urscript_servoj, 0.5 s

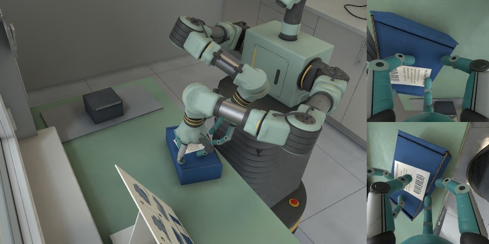R joints 112 -7 -102 113 -132 118 107, 405 43 79, 45 -27 -85, -74 42 -53, 53, tips 0 -45 147, 22 14 147, -27 16 147. L joints 97 24 -89 90 -115 106 60, 528 72 74, 1 -11 -99, 89 45 -4, 59, tips 0 37 138, 32 -19 139, -33 -18 139. Torso joints 180. Base. Camera 1032 666 839, -49 -60 -63, -80 61 4
servoj([1.9488, -0.1168, -1.7733, 1.9700, -2.3084, 2.0668, 1.8666]) # right
rq_move(161) # right
set_thumb([0.000, -0.045, 0.147]) # right
set_index([0.022, 0.014, 0.147]) # right
set_middle([-0.027, 0.016, 0.147]) # right
servoj([1.7002, 0.4247, -1.5582, 1.5792, -2.0086, 1.8501, 1.0429]) # left
rq_move(150) # left
set_thumb([0.000, 0.037, 0.138]) # left
set_index([0.032, -0.019, 0.139]) # left
set_middle([-0.033, -0.018, 0.139]) # left
set_torso([0.180])
set_base([0.000, 0.000, 0.0000])

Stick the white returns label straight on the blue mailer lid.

servoj([1.9478, -0.1078, -1.7785, 1.9645, -2.3102, 2.0600, 1.8565]) # right
set_middle([-0.028, 0.013, 0.147]) # right
servoj([1.6976, 0.4260, -1.5588, 1.5759, -2.0057, 1.8506, 1.0392]) # left
rq_move(148) # left
set_thumb([0.000, 0.038, 0.140]) # left
set_base([0.000, 0.000, 0.0002])
